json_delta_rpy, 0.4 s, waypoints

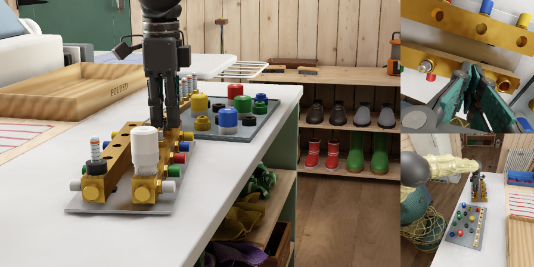R 693 166 84, -1 0 -100, 5 -100 0, 2. Camera 471 1144 350, 15 -95 -28, -99 -15 -2

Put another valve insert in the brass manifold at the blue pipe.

{"arm": {"position": {"x": 0.2, "y": -0.1, "z": -2.2}, "rotation": {"roll": -0.1, "pitch": 0.2, "yaw": 0.1}, "grip": 0.16}}
